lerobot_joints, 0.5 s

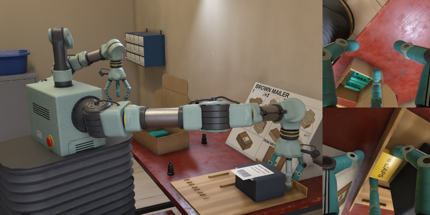R joints 101 59 -112 49 -109 101 -19, 523 -596 26, 0 0 -100, -92 40 0, 58, tips 0 -32 145, 36 18 146, -36 15 146. L joints 105 57 -82 108 -126 136 59, 439 310 171, 0 0 -100, 55 83 0, 67, tips 0 41 144, 36 -20 144, -36 -20 144. Torso joints 182. Base. Camera -520 -1244 604, 60 76 -26, 78 -63 -3
{"right_j1.pos": 100.8, "right_j2.pos": 58.6, "right_j3.pos": -111.6, "right_j4.pos": 49.2, "right_j5.pos": -109.1, "right_j6.pos": 101.4, "right_j7.pos": -18.9, "right_grip.pos": 41, "right_thumb_x.pos": 0.0, "right_thumb_y.pos": -31.7, "right_thumb_z.pos": 144.7, "right_index_x.pos": 36.1, "right_index_y.pos": 18.0, "right_index_z.pos": 146.4, "right_middle_x.pos": -36.2, "right_middle_y.pos": 14.6, "right_middle_z.pos": 146.0, "left_j1.pos": 105.2, "left_j2.pos": 56.8, "left_j3.pos": -81.9, "left_j4.pos": 107.9, "left_j5.pos": -126.5, "left_j6.pos": 136.1, "left_j7.pos": 59.2, "left_grip.pos": 47, "left_thumb_x.pos": 0.0, "left_thumb_y.pos": 41.4, "left_thumb_z.pos": 143.6, "left_index_x.pos": 36.1, "left_index_y.pos": -20.4, "left_index_z.pos": 143.9, "left_middle_x.pos": -36.1, "left_middle_y.pos": -20.3, "left_middle_z.pos": 143.7, "t1.pos": 181.6, "forward.pos": 0.0, "left.pos": 0.0, "turn_left.pos": 0.0}

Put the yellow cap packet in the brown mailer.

{"right_j1.pos": 106.1, "right_j2.pos": 58.1, "right_j3.pos": -113.6, "right_j4.pos": 48.7, "right_j5.pos": -111.2, "right_j6.pos": 106.8, "right_j7.pos": -21.7, "right_grip.pos": 35, "right_thumb_x.pos": 0.0, "right_thumb_y.pos": -37.4, "right_thumb_z.pos": 147.0, "right_index_x.pos": 28.3, "right_index_y.pos": 18.7, "right_index_z.pos": 146.1, "right_middle_x.pos": -29.1, "right_middle_y.pos": 21.2, "right_middle_z.pos": 146.4, "left_j1.pos": 105.2, "left_j2.pos": 56.8, "left_j3.pos": -81.9, "left_j4.pos": 107.9, "left_j5.pos": -126.5, "left_j6.pos": 136.1, "left_j7.pos": 59.2, "left_grip.pos": 47, "left_thumb_x.pos": 0.0, "left_thumb_y.pos": 41.2, "left_thumb_z.pos": 143.6, "left_index_x.pos": 36.0, "left_index_y.pos": -20.3, "left_index_z.pos": 144.0, "left_middle_x.pos": -36.1, "left_middle_y.pos": -20.2, "left_middle_z.pos": 143.7, "t1.pos": 181.6, "forward.pos": 0.0, "left.pos": 0.0, "turn_left.pos": 0.0}
